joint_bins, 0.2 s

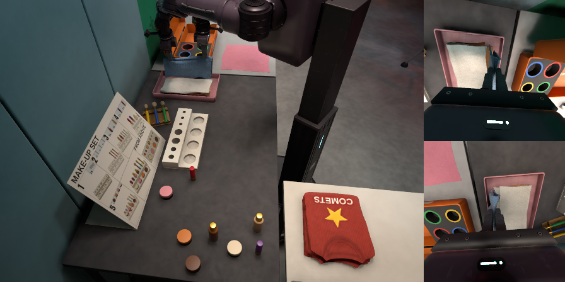R joints 90 5 -112 73 -69 6 124, 507 5 160, 0 0 -100, -57 82 0, 5. L joints 90 9 -126 48 -52 24 -5, 646 111 144, 8 -12 -99, 57 -81 14, 7. Torso joints 832. Base. Camera -411 930 963, 47 -48 -74, -74 -67 -3

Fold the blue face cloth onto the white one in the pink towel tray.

123 125 127 124 131 125 128 16 124 130 128 128 131 125 127 18 128 128 128 128
